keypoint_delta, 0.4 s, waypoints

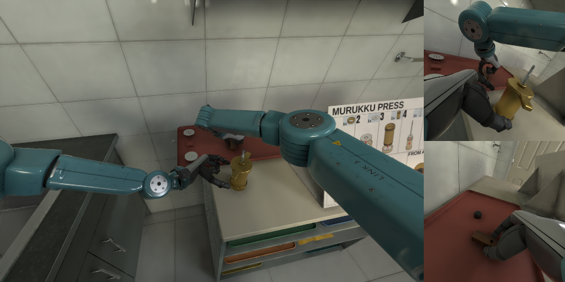R 92 435 512, 1 91 41, 100 0 -4, 12, tips 15 28 125, 15 67 126, 6 43 74. L 47 399 313, 90 42 -6, -7 1 -100, 52, tips 15 -1 124, 15 -93 125, 6 -43 74. Base. Head -10 40. Camera 455, 0 64 77, 100 0 0

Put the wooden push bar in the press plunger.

R500500500512500500488500501t500507498i501491498m500500499 L500500500500500496500500505t500500500i500500500m500500500
